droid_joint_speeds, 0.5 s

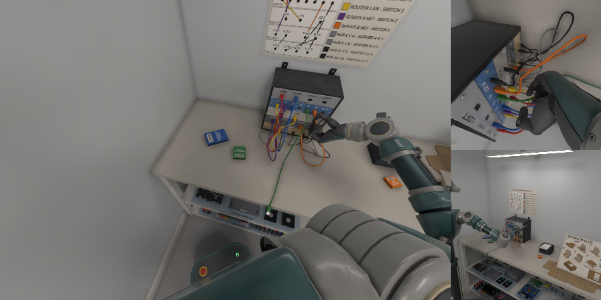R joints -44 53 50 99 102 -54 131, 421 -524 176, 95 32 0, 0 0 -100, 13, tips 17 27 106, 18 67 108, 6 43 74, -10 40 66, -21 39 59. Torso joints 721. Base. Camera 118 -34 632, 53 -21 -82, -37 -93 0

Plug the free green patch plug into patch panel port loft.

[-0.14, -0.48, 0.43, 0.54, -0.15, -0.35, 0.15, 0.86, 0.000, 0.000, 0.000, 0.000, 0.000, 0.000, 0.000, 0.000, 0.000, 0.000, 0.000, 0.000, 0.000, 0.000, 0.000, -0.001, 0.000, 0.000, 0.000]
